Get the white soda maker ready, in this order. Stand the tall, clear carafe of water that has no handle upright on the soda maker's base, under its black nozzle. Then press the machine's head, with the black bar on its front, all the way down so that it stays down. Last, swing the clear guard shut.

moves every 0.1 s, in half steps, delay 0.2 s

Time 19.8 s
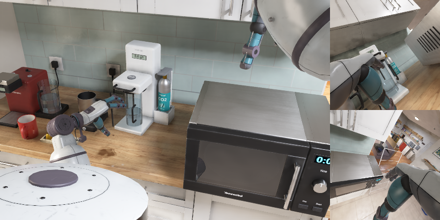C530 R555549395500600501586500550119t521486652i530630654m506630655e564553288 L445671526550567556455574450119t521514651i530370654m505363654e433739420

L471484456
L478488468
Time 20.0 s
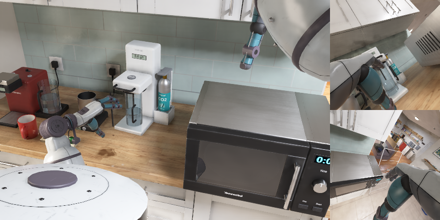C530 R555548395500600501586500550119t521486652i530630654m506630655e564553288 L441668520549567556455574450119t521514651i530370654m506368654e432739419

L487492480
hold
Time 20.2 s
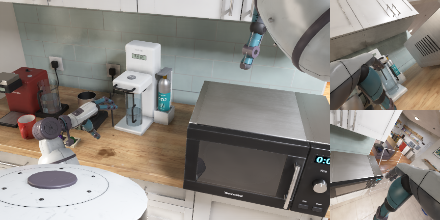C530 R555548395500600501586500550119t521486652i530630654m506630655e564553288 L438666515549567556455574450119t521514651i530370654m506369655e430740419

hold
hold
